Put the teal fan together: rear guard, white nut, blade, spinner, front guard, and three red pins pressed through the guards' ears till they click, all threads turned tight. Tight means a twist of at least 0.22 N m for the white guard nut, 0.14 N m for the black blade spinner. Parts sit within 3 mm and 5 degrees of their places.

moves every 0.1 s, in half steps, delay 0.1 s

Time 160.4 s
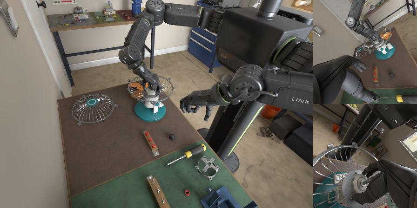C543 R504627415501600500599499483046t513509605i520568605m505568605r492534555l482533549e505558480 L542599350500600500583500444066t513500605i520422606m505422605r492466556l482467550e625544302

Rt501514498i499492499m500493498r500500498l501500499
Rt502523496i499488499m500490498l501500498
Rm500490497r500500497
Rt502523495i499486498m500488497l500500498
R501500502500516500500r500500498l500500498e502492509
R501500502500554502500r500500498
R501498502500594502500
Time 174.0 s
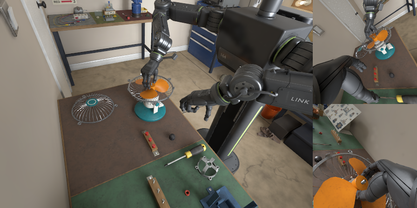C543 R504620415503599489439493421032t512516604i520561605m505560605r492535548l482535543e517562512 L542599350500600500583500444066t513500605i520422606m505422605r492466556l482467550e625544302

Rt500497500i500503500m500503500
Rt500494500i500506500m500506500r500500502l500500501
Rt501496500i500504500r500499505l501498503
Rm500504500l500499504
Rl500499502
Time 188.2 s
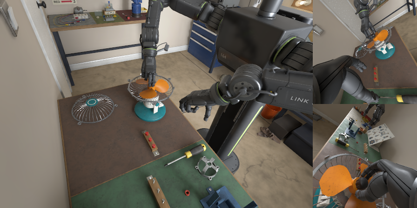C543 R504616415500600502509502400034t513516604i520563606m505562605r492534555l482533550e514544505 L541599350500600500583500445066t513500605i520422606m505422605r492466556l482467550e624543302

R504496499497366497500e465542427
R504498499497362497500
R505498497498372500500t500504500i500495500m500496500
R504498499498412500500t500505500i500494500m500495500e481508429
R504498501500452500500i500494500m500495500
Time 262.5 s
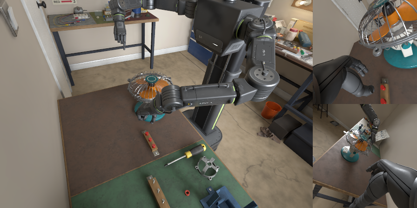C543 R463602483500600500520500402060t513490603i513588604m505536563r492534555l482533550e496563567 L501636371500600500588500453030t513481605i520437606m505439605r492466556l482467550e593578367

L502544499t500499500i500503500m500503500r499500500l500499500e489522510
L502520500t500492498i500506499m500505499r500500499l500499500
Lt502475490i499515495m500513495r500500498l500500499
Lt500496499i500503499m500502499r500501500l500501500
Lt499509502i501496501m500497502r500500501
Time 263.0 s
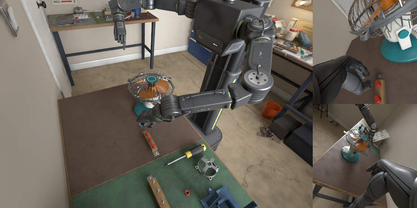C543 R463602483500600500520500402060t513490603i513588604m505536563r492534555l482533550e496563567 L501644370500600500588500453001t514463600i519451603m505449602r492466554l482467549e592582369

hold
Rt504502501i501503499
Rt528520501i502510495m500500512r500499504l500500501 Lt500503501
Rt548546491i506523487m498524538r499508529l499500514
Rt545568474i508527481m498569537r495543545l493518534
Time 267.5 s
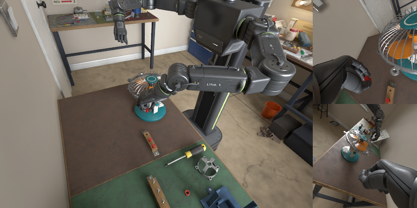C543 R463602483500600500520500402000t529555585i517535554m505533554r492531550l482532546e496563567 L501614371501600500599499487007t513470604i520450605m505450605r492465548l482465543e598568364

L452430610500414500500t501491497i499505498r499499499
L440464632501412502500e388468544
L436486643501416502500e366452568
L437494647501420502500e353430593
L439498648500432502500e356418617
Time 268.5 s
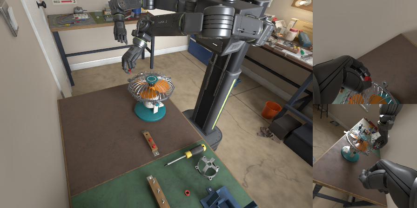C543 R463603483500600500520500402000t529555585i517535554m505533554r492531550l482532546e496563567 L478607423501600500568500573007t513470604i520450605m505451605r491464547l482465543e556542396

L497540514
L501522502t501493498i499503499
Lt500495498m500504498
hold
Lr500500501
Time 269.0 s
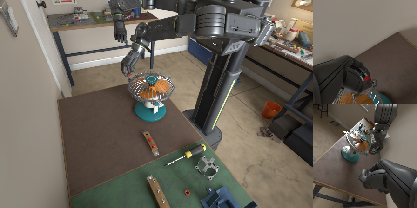C543 R463603483500600500520500402000t529555585i517535554m505533554r492531550l482532546e496563567 L476613426501600500568500574008t513471604i520450605m505451605r491464547l482465543e551543402

Lt500493498
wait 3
L504498499
Lt501492498r500499499
hold
Lm500504498
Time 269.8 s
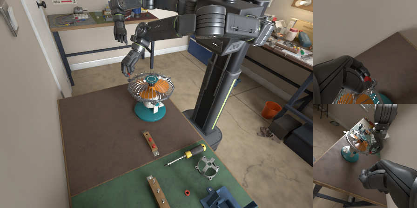C543 R463603483500600500520500402000t529555585i517535554m505533554r492531550l482532546e496563567 L476613426501600500568499573008t512471604i520450605m505451605r491464548l482465543e552543402

hold
Li499504499
L502500499t501489497i499505499m500506498
L504506499500500502500t501482494i499508497m500509496
L504510499t502479492i498510496m499511495
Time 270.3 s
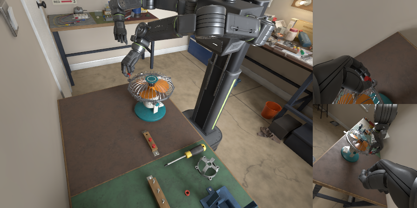C543 R463603483500600500520500402000t529555585i517535554m505533554r492531550l482532546e496563567 L476613426501600500568500573007t513471604i520450605m505451605r491464547l482465543e552543402

L504514499t502478491i498511496m499512494
L504512499i498511496
L502512499m500512494
L502512500
L502514500
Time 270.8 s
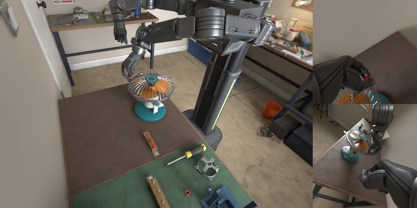C543 R463602483500600500520500402000t529555585i517535554m505533554r492531550l482532546e496563567 L476616426500600500568500573006t512470604i520452605m505451605r491464547l482465543e551545402

L504516501
L502514499
L502512499
hold
hold
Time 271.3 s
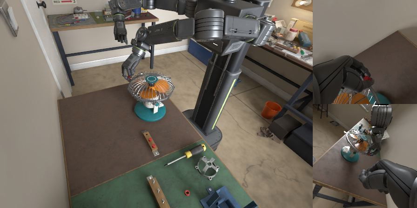C543 R463602483500600500520500402000t529555585i517535554m505533554r492531550l482532546e496563567 L476617426500600500568500574005t512469604i520452605m505451605r491464547l482465543e551546402

L502502499
L502498499t501484494i498507497m500509496
Lt500494498i499503499m500503498
Lt500501500i500499500m500499500
Lt500501500i500499500m500499500
Lt500501500i500498500m500498500
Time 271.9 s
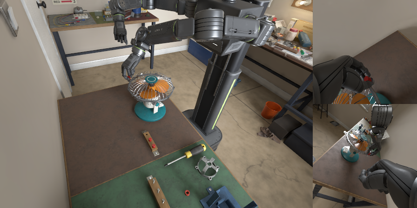C543 R463603483500600500520500402000t529555585i517535554m505533554r492531550l482532546e496563567 L476617426500600500568500573009t512472604i520450605m505450605r491464547l482465543e551546402

Lt500502500i500498500m500498500
Lt500506500i500494500m500494500r500501501l500501501
Lt501506500i500494500m500494500r500500503l500500502
Lm500496500r500501504l500501503
Lr500501502
L504496499r500502504l501502504
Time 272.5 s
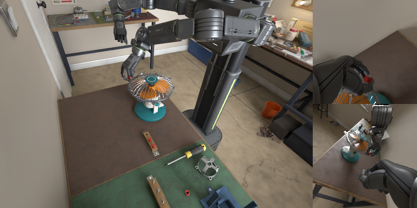C543 R463602483500600500520500402000t529555585i517535554m505533554r492531550l482532546e496563567 L476617426500600500568500573022t513478604i520443605m505443605r491465551l481466546e551546402

L504488499r500501504
L504480499
L502474500l500500502
L505468497r500500501e504482501
L510454486500504500500e516472487
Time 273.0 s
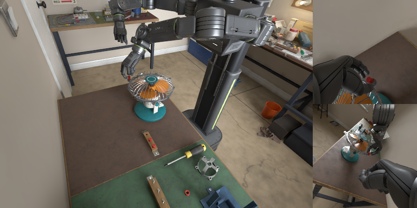C543 R463602483500600500520500402000t529555585i517535554m505533554r492531550l482532546e496563567 L477614426500600500568500573022t513478604i520443605m505443605r491466555l482467550e551545401

L519442466500510502500e531462466
L534450428500522500500e558464432
L551468393500534500500e584476401
L563486369500548500500e607490386
L568494360500556500500e621504386
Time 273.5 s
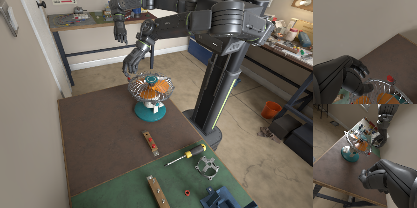C543 R463603483500600500520500402000t529555585i517535554m505533554r492531550l482532546e496563567 L482605413500600500578501563022t513478604i520443605m505443605r491466555l482467550e560538391

L568498358500560500500e628512398
L568500360500564500500e627520414
L568500360500564500500
L567506362500564500500
L562530367500562500500
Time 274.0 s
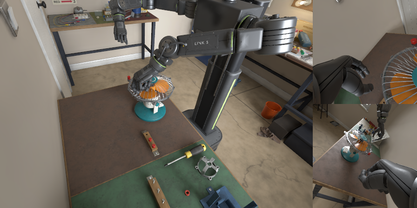C543 R463602483500600500520500402000t529555585i517535554m505533554r492531550l482532546e496563567 L496605383500600500597500522022t513478604i520443605m505443605r491466555l482467550e587540370

L554560382498560501500
L540598413498554501500
L525626449498548501500
L512640478498532501500e477584502
L506636493
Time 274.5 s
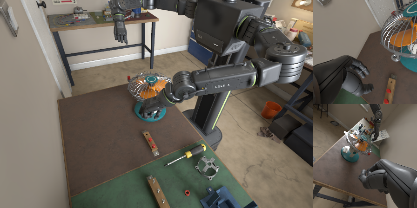C543 R463602483500600500520500402000t529555585i517535554m505533554r492531550l482532546e496563567 L505623363500600501598500482022t513478604i520443605m505443605r491466555l482467550e599556363

L502614500
L503590503
L503554503
L501524502500500500500
hold
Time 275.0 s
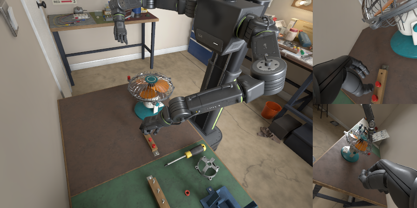C543 R463602483500600500520500402000t529555585i517535554m505533554r492531550l482532546e496563567 L506644362499600500598501478022t513478604i520443605m505443605r491466555l482467550e595569365

L501498502
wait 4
L501498502
hold
hold
L501498502
hold
hold
R509504473498486500500 L502520500
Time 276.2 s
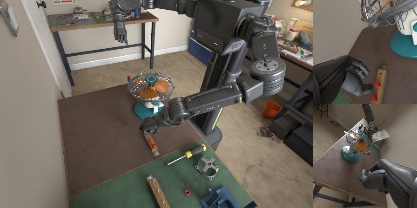C543 R463602483500600500520500402000t529555585i517535554m505533554r492531550l482532546e496563567 L505644363500600500598501478022t513478604i520443605m505443605r491466555l482467550e595569365

R514512444496468499500 L502542500
R521520406492444498500 L502558500
R526524381489424495500e447522363 L502558499498500500500
R529528365487410493500e449502331 L502546499498500500500
R531528359488410491500e461484307 L504532501t500497500i499502500m500502500
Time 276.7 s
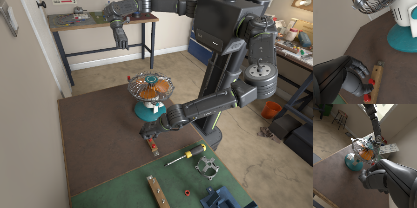C543 R466606467503600496552495415000t529555585i517535554m505533554r492531550l482532546e490566554 L505653363500600500598500478022t513478604i520443605m505443605r491466555l482467550e593575367

R533526358491430494500e480476307 L504518501t500495500i499504500m500504500
R533526360493454496500e500490319 Li500504500m500504500
R529532373e515508349 Lt500496500i500504500m501504500
R525540393 Lt499495500i500504500m501504500
R515546430 Lt499495500i500505500m500504500
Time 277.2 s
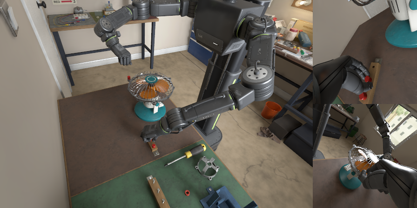C543 R473613437510599493582488444000t529555585i517535554m505533554r492531550l482532546e486564515 L506656362500600500598500478014t513474605i520448605m505448605r491466555l482467550e592577367

R509546465500500502500 Lt499494500i500505500m500505500
R502540490 Lt499493499i500501500m500505500
R500530500 L501498504t499497499i500499500m500505500
R500518500 L501490502t500493498i499503499m500501499
R502510500 L501476502t501488496i499507498m499503497r500500498l501500498
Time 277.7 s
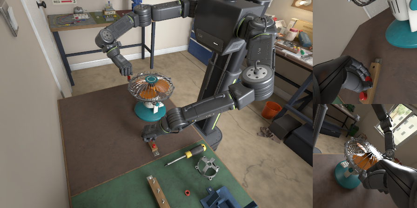C543 R474621430510599493582488444000t529555585i517535554m505533554r492531550l482532546e489569505 L506656362500600500598500478009t513473605i520450606m506453606r491466555l482467550e592577367

R503506503 L501454502t501489497i499506499
R503506505m500501500 L501432502r500500497
R503510505 L501400504500502500500i499505498m500503499l500500498e516446485
R501514504 L501374502500506500500i499506498r500500498e520434484
R501516504 L501352502500514500500r500500498l500500498e520432486
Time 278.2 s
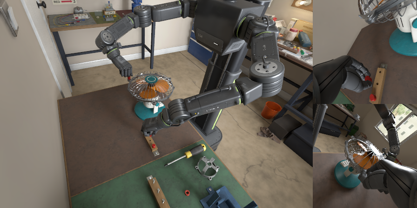C543 R474622430510599493582488444000t529555585i517535554m505534553r492531550l482532546e489570504 L506643362500600499597500477007t513471605i520450606m505452605r492466552l482467547e595571365

R501520504 L501344502500524498500t501489496i498507497m500504498r500500498l501499498e516438492
R501522504 L500340506500536498500t501488496m500505498r500500498e507444498
R503526505 L504344517502542499500r500500498l500499498e502450500
L514368553502548499500r500499498e504458501
L526402593502550500500i499508498l500500498e511466499
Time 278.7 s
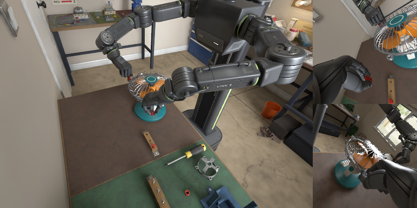C543 R474623430510599492582487444000t529555585i517535554m505533553r492531550l482532546e489570504 L506610364500600499590500457006t513471605i520450605m505453605r492466549l482466545e598557363

R501516502 L538442627500552500500
R501514504m500501502 L544472645500552500500
R501502504 L548492654500552498500r500499499l500499499
R501484504504502501500 L548500656500550498500e491498502
R503452505504508501500 L550500657502548499500e484492504
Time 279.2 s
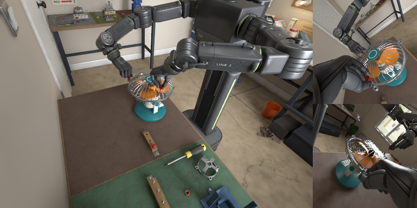C543 R474624430510599492582487444000t529555585i517535554m505534554r492531550l482532546e489571504 L514601391499600499569499427006t513471605i521451606m505453605r492465548l482466543e602552363

R505420512501518502500e481452543 L552500657502542499500
R514414545503540505500m500499499e472446604 L551502653502534499500
R523426582505562505500e476444661 L548508646502524499500
R531446615507584506500e492450698 L539528623502516500500
R537460633507598504500e517444706 L531552598502508500500t502489497i498508497
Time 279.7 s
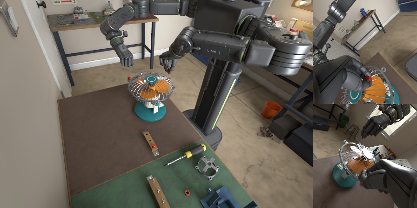C543 R476610438505600494565492424000t529555585i517535554m505534554r492531550l482532546e485562520 L524602422500600499548499412006t513471605i521451606m505453605r492464547l482465542e598550364

R542470638507604504500 L521564563
R544474639508602500500 L513560532
R541478624506586500500 L507542512
R534482603505568497500
R522488569504542499500
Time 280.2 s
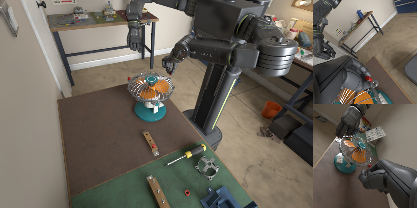C543 R483604466499600498500498400000t529555585i517535554m505534554r492531550l482532546e493551561 L527613433500600500546500411006t513471605i521451606m505453605r492464547l482465542e592553366

R511494538502522499500
hold
hold
hold
R502498500 Lt503488496m500504498
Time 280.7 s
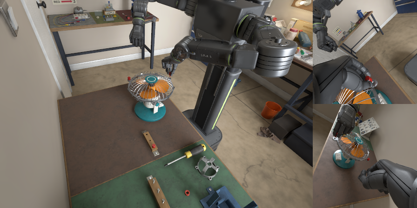C543 R485603473500600500486500401000t529555585i517535554m505534554r492531550l482532546e498552570 L527613433500600500546500411006t513471605i521451606m505453605r492464547l482465542e592553366

L502500500t503484494i497509496m500505497l500500501
L502506499t504476490i497513494m499509495
L500510498t503475489i497514494m499510495
L500512498t503476490i497515494
L502512499m500508496
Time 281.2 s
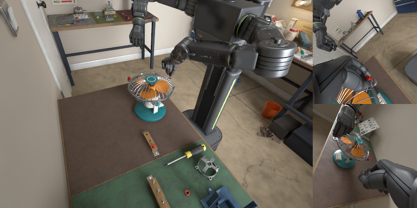C543 R485603473500600500486500401000t529555585i517535554m505534554r492531550l482532546e498552570 L527615433500600500546500411005t514470605i521451605m505454604r492464547l482465543e592554365

L502514500l500500499
L504514501
L501514502
L502514500
L504512501
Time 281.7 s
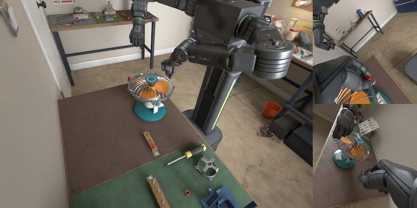C543 R485603473500600500486500401000t529555585i517535554m505534554r492531550l482532546e498552570 L527617433500600500546500411005t515470605i521450606m505454604r492464547l481465542e591555366

hold
hold
Lt501477490i496516493
L504506501
hold
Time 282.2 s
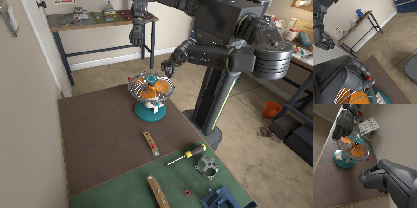C543 R485603473500600500486500401000t529555585i517535554m505534554r492531550l482532546e498552570 L527618433499600500546500411005t515470605i521451606m505454604r492464547l481465542e591556366

L504502501
L502498500t501479491i497515494m499507497r500499499
Lt500490497i498507498m500503499
L502498500t500501500i499500500m501500500r500501500
Li499499500m501499500r500501501
Lt500502500i500498500m500498500
Lt500502500i500498500m500498500
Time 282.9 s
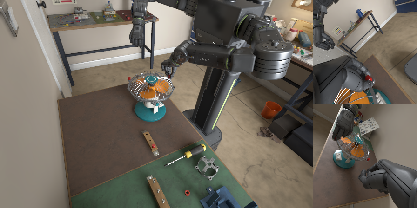C543 R485603473500600500486500401000t529555585i517535554m505534554r492531550l482532546e498552570 L527617433500600500546500411008t515472605i521449606m506453605r492465547l481465542e591556366

Lt500503500i500496500m500496500
Lt499506499i499494499m500491500r500500502l501502502
Li499496499m500491500r500501505l501502504
Lt499503500m500495501
Lt499501500l500500505
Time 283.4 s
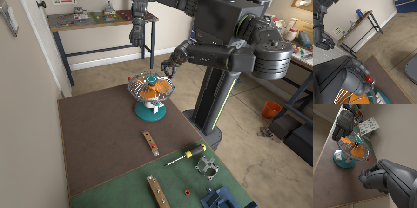C543 R485603473500600500486500401000t529555585i517535554m505534554r492531550l482532546e498552570 L527617433500600500546500411022t514478604i520443605m506444605r492465551l482467545e591556366

L502492500r500500502
L502484500l500500503
L504474501r500500502
L504470501
L502458492500498498500
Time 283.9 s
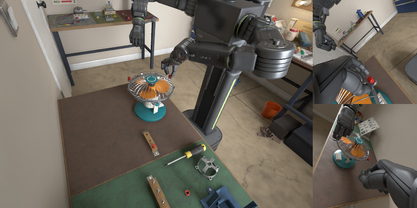C543 R485603473500600500486500401000t529555585i517535554m505534554r492531550l482532546e498552570 L527615433500600500546500411022t513478604i520443605m506444605r492466554l482467550e592555366

L497442479500494500500r500501501
L488442441500480500500e537472491
L479456402500466500500
L473476370500450500500
L472490357500442500500
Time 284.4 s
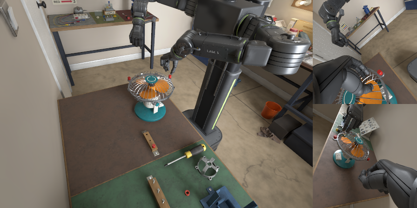C543 R485603473500600500486500401000t529555585i517535554m505534554r492531550l482532546e498552570 L524605422500600500557500418022t513478604i520443605m506444605r492467555l482467550e597550364

L471496351500434500500
L469498350498428500500e541498494
L467500350498424500500e534492496
L467500350498422501500e521488499
L467502350498424501500
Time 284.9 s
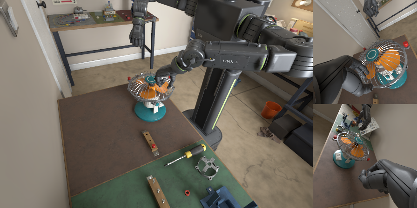C543 R485603473500600500486500401000t529555585i517535554m505534554r492531550l482532546e498552570 L517604390501600501590500456022t513478604i520443605m506444605r492467555l482467550e608550362

L467504350498424501500
L469526358498428500500
L474556374498430500500
L480594406498438501500
L488624441498446501500e458534504
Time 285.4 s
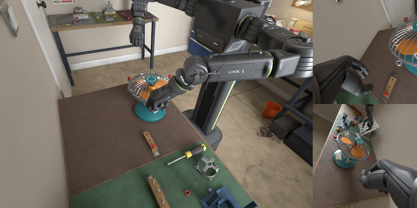C543 R485603473500600500486500401000t529555585i517535554m505534554r492531550l482532546e498552570 L511610360501600501600499508022t513478604i520443605m506444605r492467555l482467550e608551362

L497640472498462501500e460544504
Re499498498 L500640492e459552506
L501624502e463556507
L501602504e467548508
L503566505
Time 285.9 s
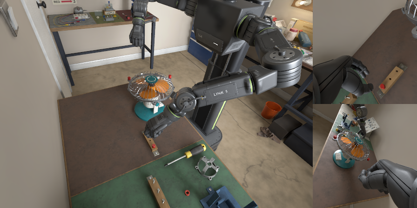C543 R485603473500600500486500401000t529555585i517535554m505534554r492531550l482532546e498552570 L510637354501600500596499529022t513478604i520443605m506444605r492467555l482467550e600560363

L503534503
hold
hold
hold
R525504482498508501500 L501520502
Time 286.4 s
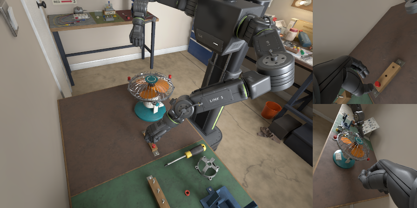C543 R485603473500600500486500401000t529555585i517535554m505534554r492531550l482532546e498552570 L510644354500600500596500529022t513478604i520443605m506444605r492467555l482467550e598564364

R551512459496518501500 L501542504
R574520428493534502500 L501558502
R584524401491546504500 L501558502
R593526375486554505500e436502336 L502548500
R602526363484556506500e443514292 L502534500t500498500i500502500m500503500
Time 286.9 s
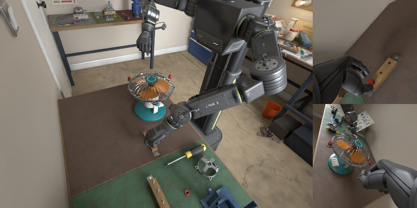C543 R497606460497600497467497406000t529555585i517535554m505534554r492531550l482532546e493551560 L510653355500600500596500529022t513478604i520443605m506444605r492467555l482467550e596568365

R621526371484544504500e462514278 L502518500t500496500i500504500m500505500
R638524392487530503500e495492272 L501506502500498502500t500496500i500504500m500506500
R641528424e523466293 Lt499496500i500504500m500506500
R625534453e542454323 Lt499496500i500504500m500500499
R587544481e541464376 L503498503500500500500t500501500i500504500
